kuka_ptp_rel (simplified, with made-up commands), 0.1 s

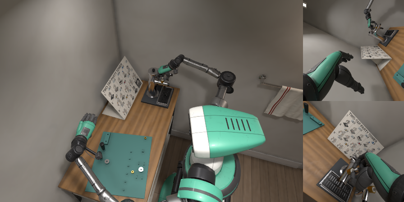R joints 73 107 -65 93 112 -58 -26, 408 -575 1024, 0 0 -100, 99 16 0, 4, tips 17 33 106, 18 59 109, 6 45 64, -10 43 56, -22 41 52. L joints 89 30 -57 66 122 -60 -76, 642 29 1161, 42 -50 -76, 14 86 -49, 96, tips 15 12 123, 21 -106 124, 4 -106 125, -13 -107 122, -28 -104 102. Torso joints 250. Base. Camera 169 502 2084, 18 -62 -76, -95 -30 2

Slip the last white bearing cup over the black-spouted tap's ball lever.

R: GRIP(4.6)
R: SET_index({index_x -0.1, index_y 2.0, index_z -0.1})
